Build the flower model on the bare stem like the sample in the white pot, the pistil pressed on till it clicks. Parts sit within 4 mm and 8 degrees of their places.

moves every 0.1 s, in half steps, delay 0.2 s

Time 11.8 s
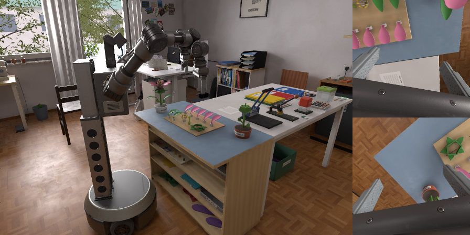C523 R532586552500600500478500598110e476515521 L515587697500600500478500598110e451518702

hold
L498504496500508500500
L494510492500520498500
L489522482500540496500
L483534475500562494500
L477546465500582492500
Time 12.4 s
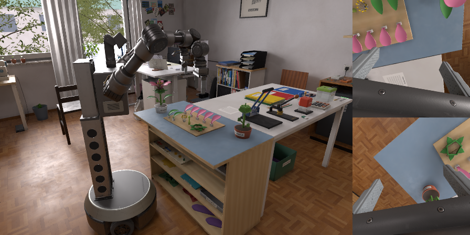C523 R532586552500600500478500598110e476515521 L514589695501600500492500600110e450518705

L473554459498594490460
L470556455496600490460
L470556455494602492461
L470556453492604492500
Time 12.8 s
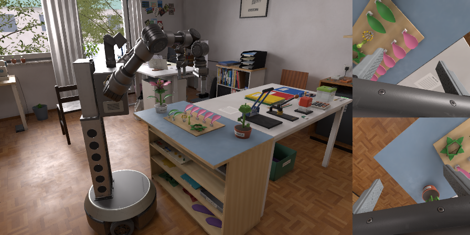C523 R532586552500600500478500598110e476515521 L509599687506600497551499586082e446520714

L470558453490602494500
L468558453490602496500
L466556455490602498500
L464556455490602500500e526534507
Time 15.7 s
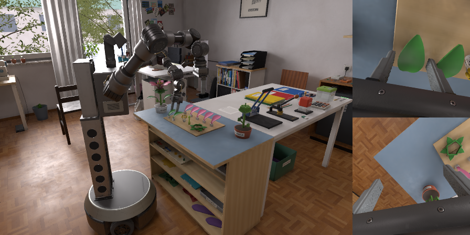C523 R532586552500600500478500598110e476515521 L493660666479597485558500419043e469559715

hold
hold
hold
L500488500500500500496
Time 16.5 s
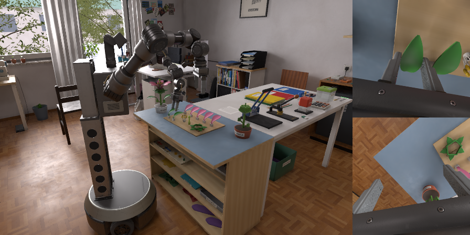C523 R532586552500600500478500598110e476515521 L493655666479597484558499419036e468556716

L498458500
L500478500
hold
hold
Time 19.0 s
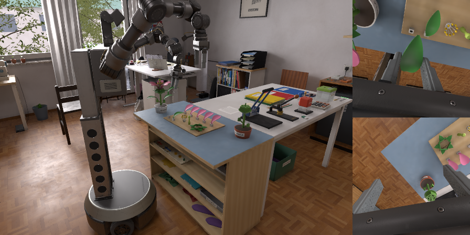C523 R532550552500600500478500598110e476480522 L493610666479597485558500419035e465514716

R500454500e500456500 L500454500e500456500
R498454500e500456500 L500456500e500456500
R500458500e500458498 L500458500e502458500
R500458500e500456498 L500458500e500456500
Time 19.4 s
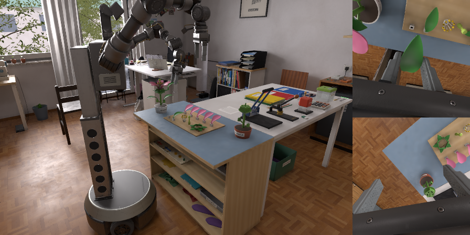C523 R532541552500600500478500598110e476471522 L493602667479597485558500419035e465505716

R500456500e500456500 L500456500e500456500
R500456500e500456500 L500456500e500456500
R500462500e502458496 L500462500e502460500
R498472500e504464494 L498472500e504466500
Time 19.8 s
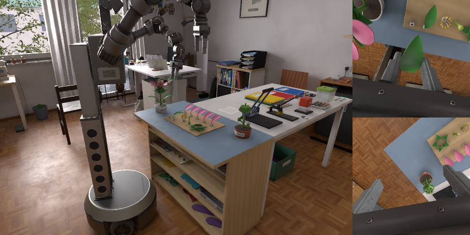C523 R532532552500600500478500598110e476462522 L493593666479597485558500419035e465497716

R500482500e502478494 L498484500e502480500
R500492500
hold
L502498500
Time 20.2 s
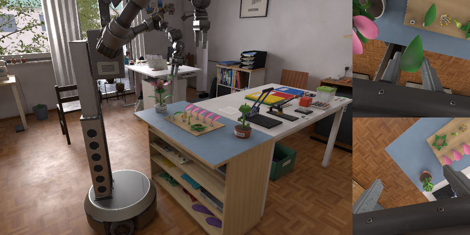C523 R532528552500600500478500598110e476457521 L493589666479597485558500419035e466492716

hold
hold
hold
B500500497
B500500491
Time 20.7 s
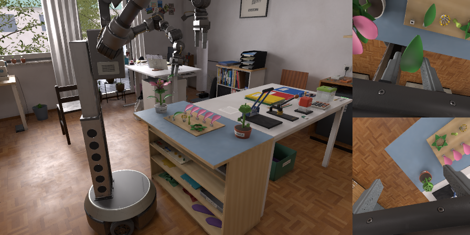C523 R532528552500600500478500598110e476457521 L493589666479597485558500419035e466492716

R500500500 B500500482
B500500472
R498500494 L500498496 B500500463
B500500456
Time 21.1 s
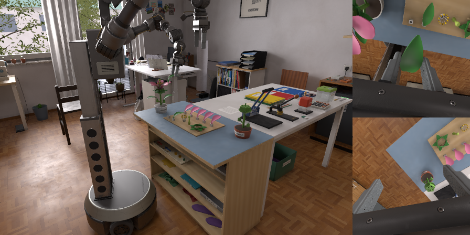C523 R530528547500600500482500598110e472457517 L495589663479597485556499417035e471492712

L500498496 B500500448
B500500442
B500500436
B500500431
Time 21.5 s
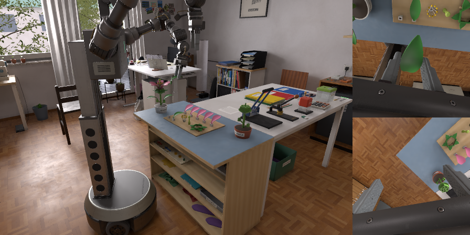C523 R520528527500600500495500600110e458457505 L502589647477597488544500410035e485492697

R498500498 B500500426
R498500496 B500500422
L498498498 B500500418
L498498498500502498500 B500500416
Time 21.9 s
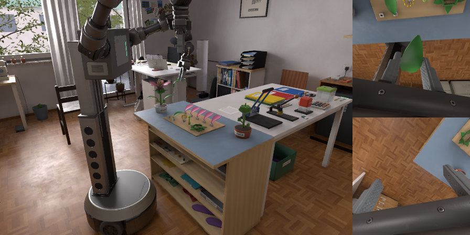C523 R501528500500600500516500599110e434457491 L508589622475597493524500403035e502492674

B500500416
R498498502 B500500415
B500500417
B500500418
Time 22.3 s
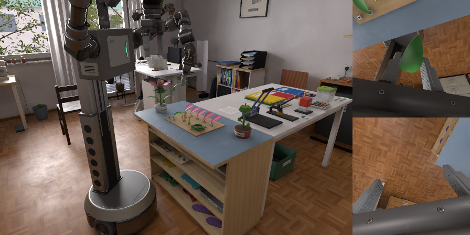C523 R471529474500600500540500592110e404457482 L507589590475597500499500400035e515492642

B500500420
B500500425
B500500429
L500500502 B500500434
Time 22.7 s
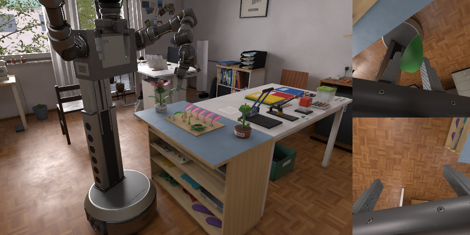C523 R437528458500600500560500580110e374457481 L500589561475597506475500403035e519492611

B500500440
B500500447
R502498502 B500500454
L502500502 B500500462
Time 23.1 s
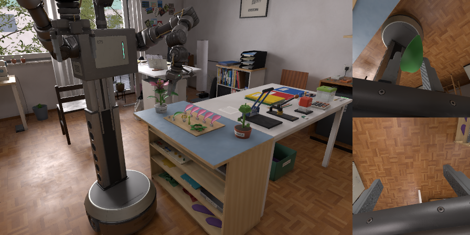C523 R405528450500600500576500566110e352457485 L488589539477597511456500410035e518492586

R504500502 B500500470
L502500504500498500500 B500500479
B500500488
R504498502 B501500496
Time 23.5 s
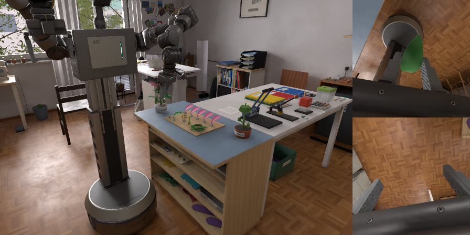C523 R392528449500600500581500559110e341457488 L482589530478597513448500415035e516492574

L502500502 B505500500
B512500501
B520500501
B527500500
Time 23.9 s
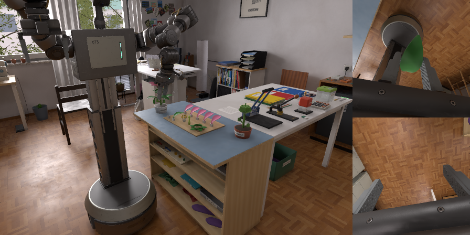C523 R390528448500600500582500558110e342457487 L481589528479597513448500415035e517492572

B534500500
B541500500
B547500500
B552500500
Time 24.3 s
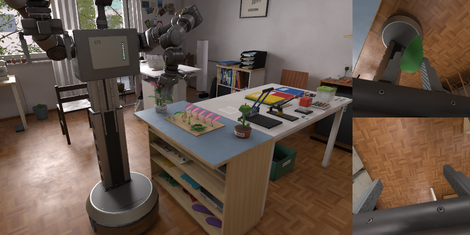C523 R398528438500600500582500558110e350457475 L489589518479597513448500415035e525492560

B557500500
B561500500
B565500500
B568500500
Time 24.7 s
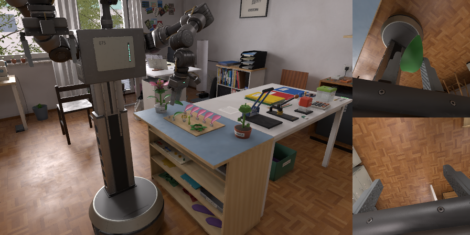C523 R413528417500600500582500558110e363457456 L503589497478597513448500415035e538492541

B570500500
B570500500
B570500500
B571500500
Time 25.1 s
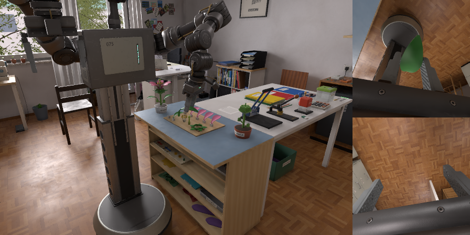C523 R428528395500600500582500558110e380457432 L518589476478597513448500415035e555492517

B570500500
B567500500
B565500500
B562500500
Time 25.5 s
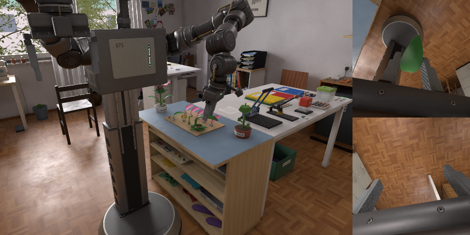C523 R445528371500600500582500558110e397457408 L536589451478597513448500415035e572492493

B557500500
B553500500
B547500500
B542500500
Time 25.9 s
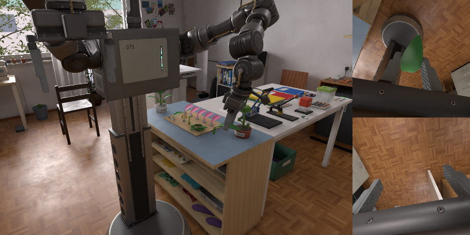C523 R460529350500600500582500558110e411457388 L551589430478597513448500415035e586492473

B535500500
B528500500
L498498504500500500500 B521500500
B513500500
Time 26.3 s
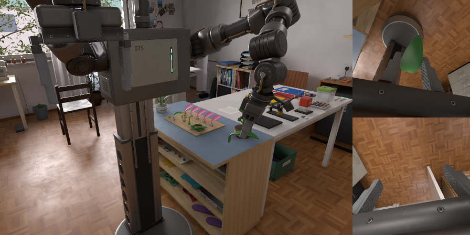C523 R470529335500600500582500558110e420457375 L561589415478597513448500415035e595492460

B506500500
B501500504
B500500512
B500500523
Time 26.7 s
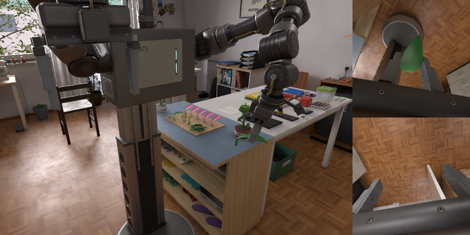C523 R473528332500600500582500558110e423457372 L563589413478597513448500415035e598492458

L504500502 B500500534
R508500500 B500500545
R508500502 B500500554
B500500561
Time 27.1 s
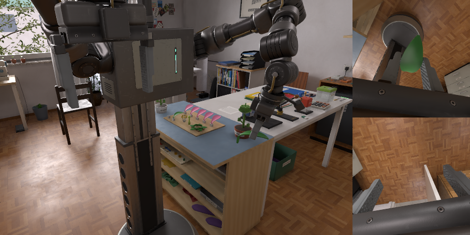C523 R483528333500600500577500564110e434457369 L568589420478597512454500411035e600492470

L500498504 B500500568
B500500573
B500500577
R502500502 B500500580
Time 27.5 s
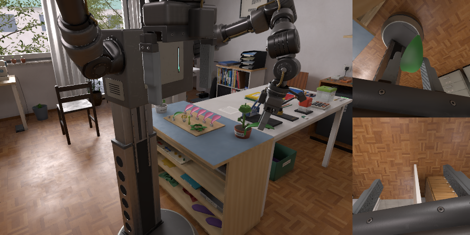C523 R513528340500600500564500577110e459457365 L580589441476597507472500404035e602492497

B500500581
B500500582
B500500581
B500500579
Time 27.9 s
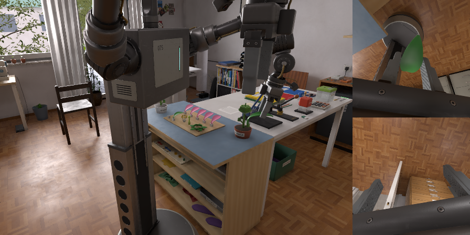C523 R552529358500600500542500591110e489457367 L589589473474597500498500400035e597492529

R498498500 B500500573
B500500567
B500500561
B500500554
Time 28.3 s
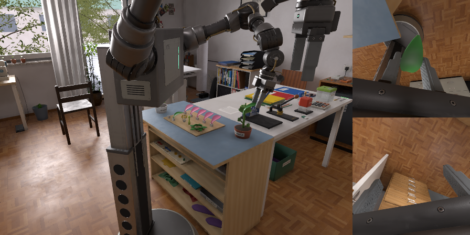C523 R576528377500600500523500597110e515457375 L590589498475597495517500402035e585492556

R498500498 B500500544
B500500534
R498500496 L500500496 B500500524
B500500514
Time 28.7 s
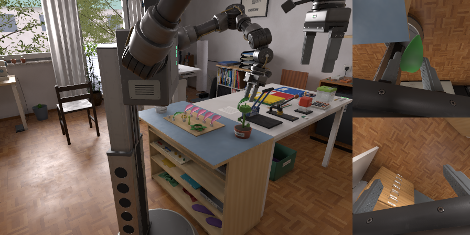C523 R592528395500600500508500600110e530457383 L588589516476597492532500405035e575492572

R496500494
hold
hold
R500500500
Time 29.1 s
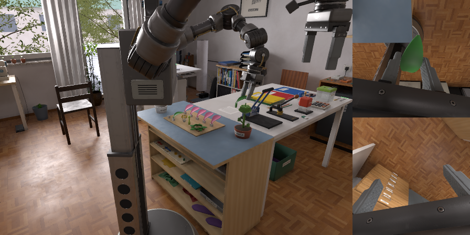C523 R595528399500600500505500600110e533457384 L587589520476597491535500406035e573492574

hold
hold
hold
hold
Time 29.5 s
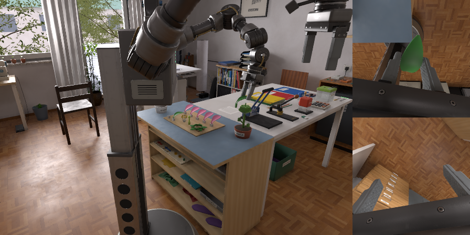C523 R594528399500600500505500600110e533457384 L587589520476597491535500406035e573492574

L510504512500510500500
L525510529500524498500
L550522554500542496500e506510488
L569530574502558496500e512526488
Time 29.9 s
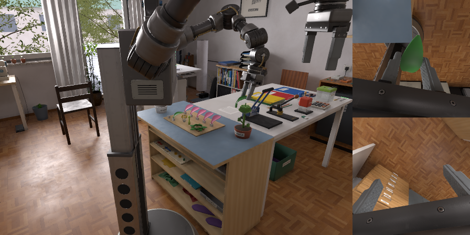C523 R594528398500600500505500600110e533457384 L588589521476597492531500405035e573492574

L585538591502572496500e518546487
L593540599500580494500e520550485
L598542603500584494500e517550483
L598540601500584494500e515548479
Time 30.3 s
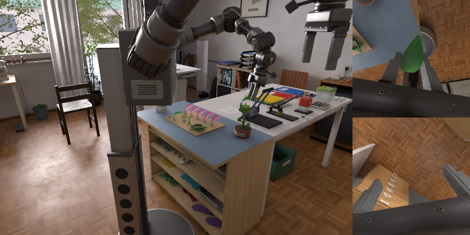C523 R594528399500600500505500600110e533457384 L603596536477597502489499401035e576499571

L587536589500574494500e513550482
L573534576500564494500e512548486
L550536552500546496500e508544494
L531540531500532498500e508548496
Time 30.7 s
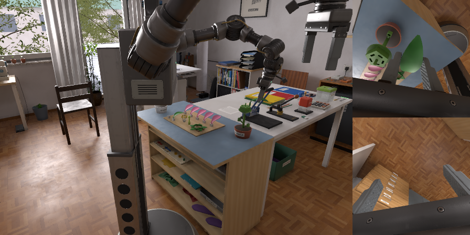C523 R595528399500600500505500600110e533457384 L621603555484598511440499420035e579509568

L512544514500516498500e506546502
L504542504
L500528500500502500500
hold
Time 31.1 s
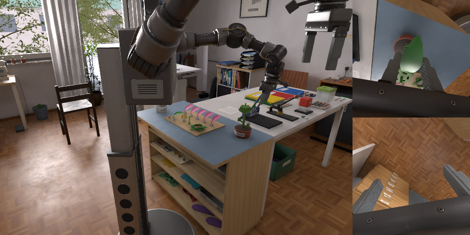C523 R595528399500600500505500600110e533457383 L626611561487598514425500433035e580518567

hold
hold
hold
L500514502
